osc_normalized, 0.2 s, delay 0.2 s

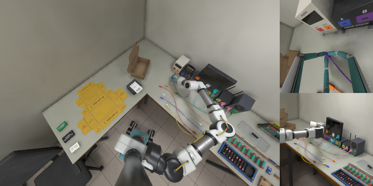R 805 -80 37, 54 48 -69, -52 -46 -72, 8, tips 0 -12 198, 12 6 198, -6 3 197. Base. Camera 165 16 929, 34 16 -93, 42 -91 -1

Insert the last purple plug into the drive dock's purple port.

[-0.001, -0.005, 0.005, 0.000, 0.000, 0.000, 1.00, 0.000, 0.000, 0.000, 0.006, -0.003, -0.001, 0.000, 0.000, 0.000, 0.000, 0.000, 0.000]
